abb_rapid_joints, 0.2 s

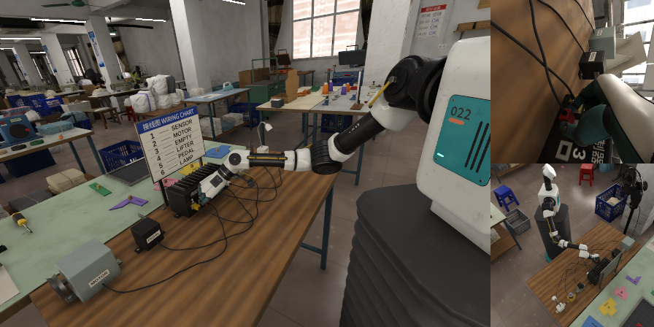R joints 16 39 77 62 -48 -84, 553 -484 47, 51 -35 -79, 58 81 2, 7, tips 17 31 124, 16 60 125, 7 45 63, -10 43 56, -22 42 51. Torso joints 386. Base. Camera 388 272 563, -1 -90 -43, -99 6 -9
MoveAbsJ [16.0,38.6,76.7,62.2,-48.1,-84.2], vmax, fine, tool0;
g_MoveTo 6.8;
Set_thumb [16.6,30.5,124.4];
Set_index [15.6,59.6,125.2];
Set_middle [6.6,45.1,62.5];
Set_ring [-10.3,42.9,55.9];
Set_little [-21.8,41.8,51.0];
Set_torso [386.1];
Set_base [0.0,0.0,0.0];

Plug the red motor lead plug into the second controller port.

MoveAbsJ [14.2,39.0,79.0,61.6,-47.5,-82.6], vmax, fine, tool0;
g_MoveTo 0.0;
Set_thumb [17.0,50.4,118.2];
Set_index [19.5,39.9,117.3];
Set_ring [-10.5,43.2,55.6];
Set_little [-21.4,41.7,51.0];
